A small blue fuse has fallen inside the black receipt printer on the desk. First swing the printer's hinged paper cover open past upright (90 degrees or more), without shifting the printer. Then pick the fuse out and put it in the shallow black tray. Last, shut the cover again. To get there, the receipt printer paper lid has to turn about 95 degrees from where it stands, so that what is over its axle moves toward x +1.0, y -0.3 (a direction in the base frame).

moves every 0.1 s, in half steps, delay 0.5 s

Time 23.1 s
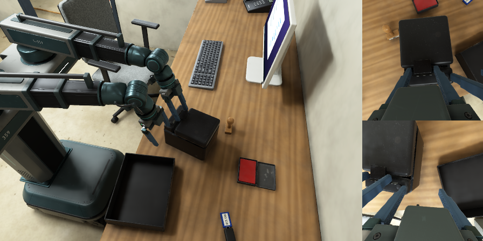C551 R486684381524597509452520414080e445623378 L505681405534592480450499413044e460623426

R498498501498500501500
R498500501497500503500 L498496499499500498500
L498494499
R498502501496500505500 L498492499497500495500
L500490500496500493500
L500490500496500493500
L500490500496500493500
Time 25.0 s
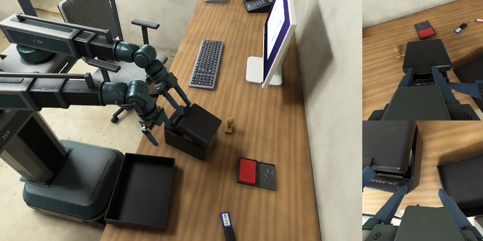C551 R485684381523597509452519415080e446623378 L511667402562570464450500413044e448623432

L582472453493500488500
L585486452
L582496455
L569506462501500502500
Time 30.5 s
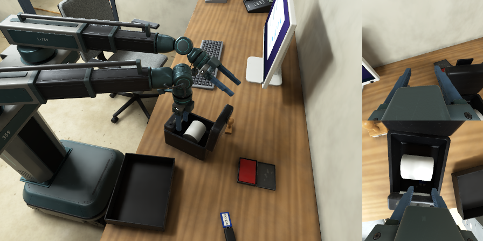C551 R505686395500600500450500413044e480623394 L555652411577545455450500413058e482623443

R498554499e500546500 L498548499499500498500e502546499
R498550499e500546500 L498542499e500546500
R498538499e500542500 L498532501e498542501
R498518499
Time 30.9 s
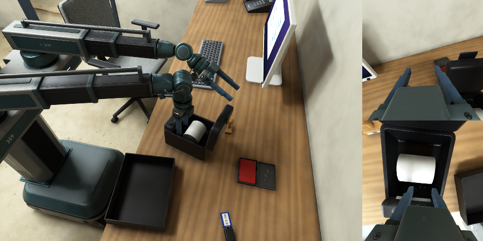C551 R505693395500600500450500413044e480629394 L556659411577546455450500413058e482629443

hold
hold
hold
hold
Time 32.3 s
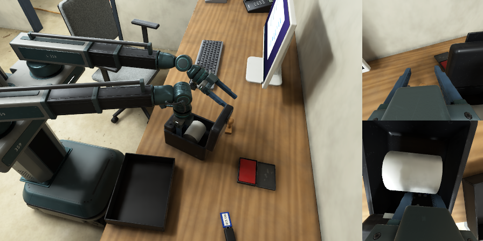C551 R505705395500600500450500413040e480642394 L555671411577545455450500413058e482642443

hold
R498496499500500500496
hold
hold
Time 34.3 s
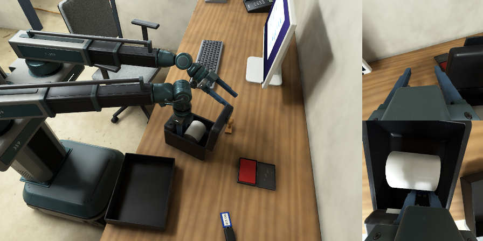C551 R505700395500600500450500413028e479636394 L555666411577545455450500413058e482636443

hold
hold
hold
R505496497498500493500
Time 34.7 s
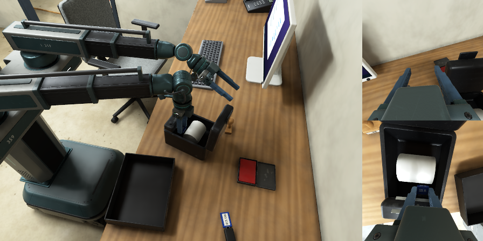C551 R505691395500600500450500413028e479628394 L555657411577545455450500413058e482628443

R510494495493500488500
R507494496490502483500
R503490497487500480500
R502486492485500475500
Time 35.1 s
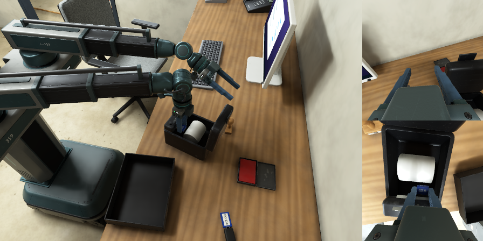C551 R505691395500600500450500413028e479628394 L556657411577545455450500413058e482628443

R501482488484500470500
R497476474482500468500
R490472457482500468500
R475474428486500475500
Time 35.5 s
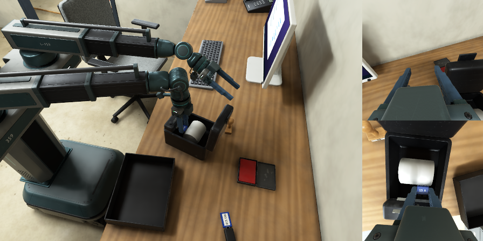C551 R506691394511599494450500414028e474628397 L556657411577545455450500413058e482628443

R460482407492500485500
R448490399497498495500
R441496402498496499500
R436498406499494502500
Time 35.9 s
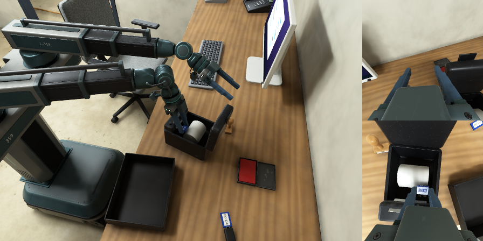C551 R506687389532593481450500414028e461628398 L556657411577545455450500413058e482628443

R433500409501492504500
R430504413502490507500
R425506415503486511500
R422508425505484512500
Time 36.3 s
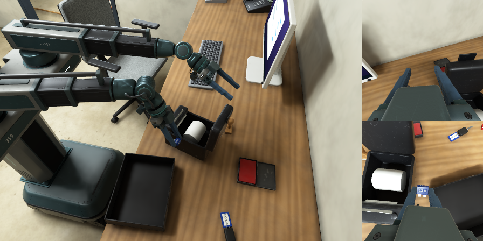C551 R496685369538590479451500413028e447628383 L556657411577545455450500413058e482628443

R424508432504484514500
R436506448505486512500
R452506463505490512500
R474502482
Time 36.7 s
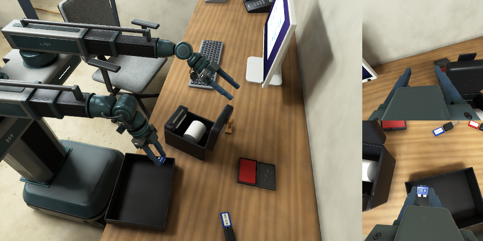C551 R482686350535592483458500409028e435628366 L555657411577545455450500413058e482628443

hold
hold
hold
hold
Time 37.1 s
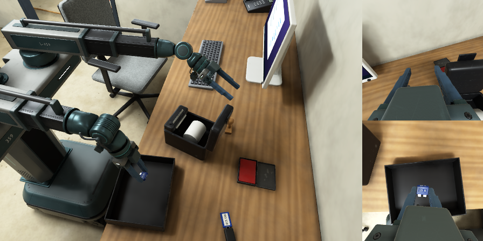C551 R468688339529595490468500405028e426628353 L555657411577545455450500413058e482628443

hold
R498506501e501508498 L498504501e500508500
R498522499e501524498 L498520501e500524500
R498538499e502538499 L499538502e502538501
R498550499e505546497 L500550500e502546499
R498558501e507546496 L498558499e505546497
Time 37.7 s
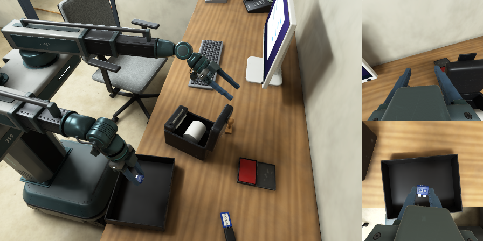C551 R467688338528596491468500405028e426628353 L555657411577545455450500413058e482628443

R498554501e507546498 L498552499e502546499
R499554502e505546497 L498548501e501546498
R500552500e502546499 L498546501e500546500
R500544500e498544499 L498538501e498544501
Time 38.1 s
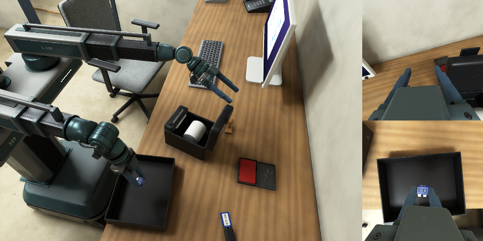C551 R467695338527596491468500405028e426635353 L556664411577546455450500413058e482635443

R498530499e494534500 L498524501e498534501
hold
hold
L500494500
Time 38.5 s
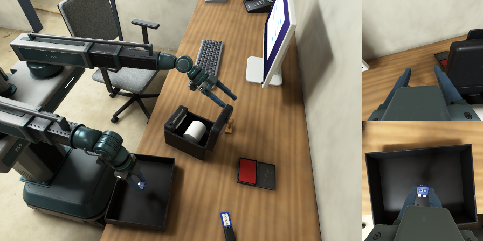C551 R467706338527596491468500405028e427645353 L555675411577546456450500413058e482645443

hold
hold
R498500501503498505500
R498504501504498509500
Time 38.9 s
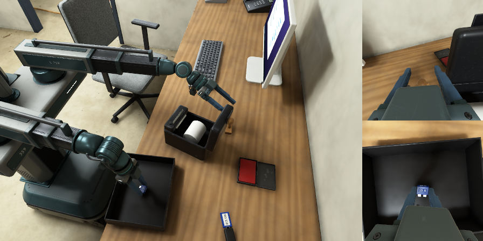C551 R467710338528596491468500405028e426650353 L555678411577545455450500413058e482650443

R500506500504500516500
R500506500505500518500
R500504500506500516500
R498502499505500510518
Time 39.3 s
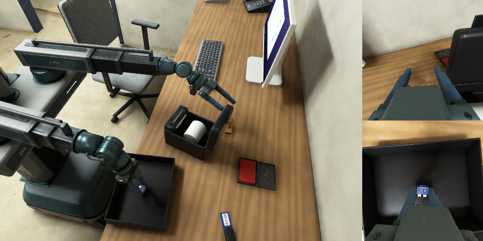C551 R467710338527596491468500405028e427650352 L556678411577545455450500413058e482650443

R498498501503500505500
hold
hold
R498496499
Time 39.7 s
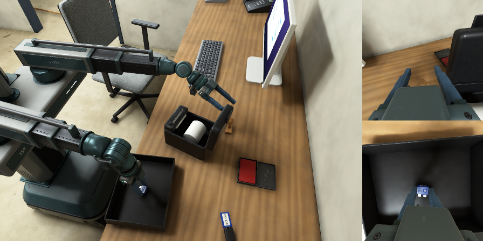C551 R467712338516599495468500405028e434650350 L556678411577545455450500413058e482650443

hold
hold
hold
R498494499 L498492499
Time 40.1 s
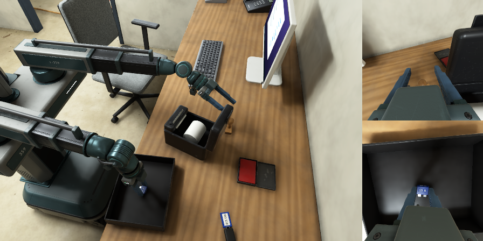C551 R467712338513599496468501405042e435650349 L556678411577545455450500413058e482650443

R498482499e502486501 L498482499e500486500
R498466501e502470501 L498466501e500470500
R498450501e499458502 L498450501e498458499
R498440499e498454501 L498440501e498454501
R500438500e498454501 L498438499e498454501
R500440500e499454502 L498442501e498454499
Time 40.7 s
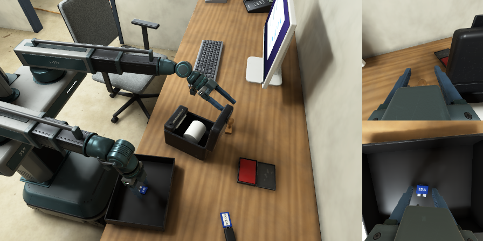C551 R467711338513599496468501405046e435648349 L556678411577545455450500413058e482648443

R499438502e499456502 L499444502e500456500
R498438499e500454500 L500444500e500454500
R498440499e500454500 L498446499e500454500
R498444499e502454499 L498450499e501454498
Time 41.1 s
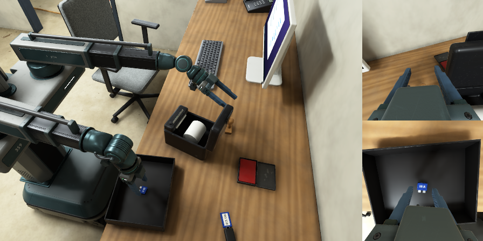C551 R467702338514599496468500405046e435639349 L555668411578544455450500413058e482639443

R498454501e506456500 L498462501e503456497
R498472501e504476499 L498478501e502476499
hold
hold
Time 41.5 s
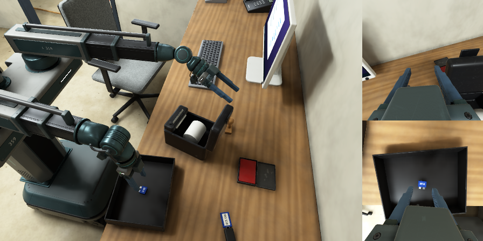C551 R467692338514599496468501405046e435629349 L556658411578543455450500413058e482629443

hold
hold
R498496499499500498500 L482496484
R500494500498500493500 L465496465
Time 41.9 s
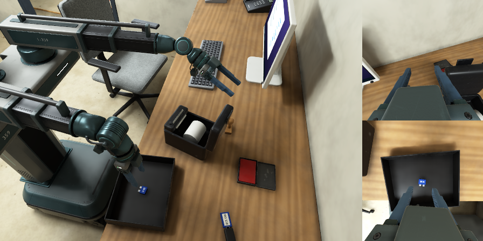C551 R467685338513599496468501405046e435623349 L555652411577545455450500413058e482623443

R498492499495500488500 L452496442501498498500
R498492499496500486500 L449496425
R498490499496500486500 L456498414500500500500
R500490500495500488500 L469498414
